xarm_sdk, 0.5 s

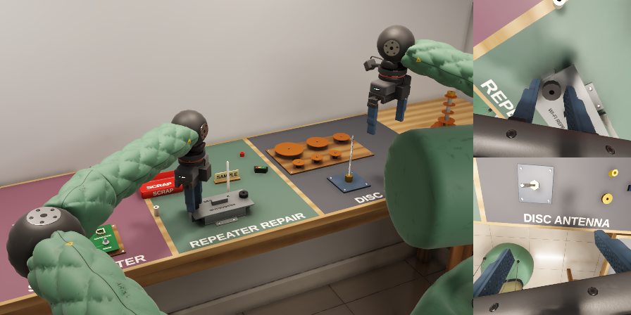R 630 -638 987, 0 0 -100, 0 -100 0, 110. L 856 -178 829, 0 0 -100, 51 -86 0, 33. Camera -88 461 1560, 68 -56 -47, -64 -76 -2
right.set_servo_cartesian([630.3, -637.9, 987.4, -180.0, 0.1, 0.0])
right.set_gripper_position(850)
left.set_servo_cartesian([856.1, -178.4, 828.7, -179.9, 0.3, 30.8])
left.set_gripper_position(258)

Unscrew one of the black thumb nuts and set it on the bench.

right.set_servo_cartesian([630.4, -637.8, 987.3, -180.0, 0.0, 0.0])
left.set_servo_cartesian([856.2, -178.4, 829.0, -179.9, 0.0, 31.8])
left.set_gripper_position(3)
